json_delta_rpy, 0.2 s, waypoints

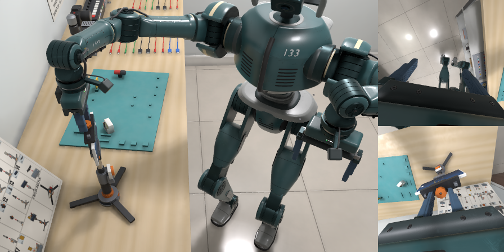R 581 -321 359, 1 1 -100, 82 57 1, 34. L 387 253 353, 0 0 -100, 0 -100 0, 110. Base. Camera 1003 269 1025, -59 -37 -71, -53 85 0

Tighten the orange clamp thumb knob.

{"right": {"rotation": {"roll": -0.5, "pitch": -0.2, "yaw": 22.0}}, "left": {"position": {"x": -0.1, "y": 0.0, "z": 0.0}}}
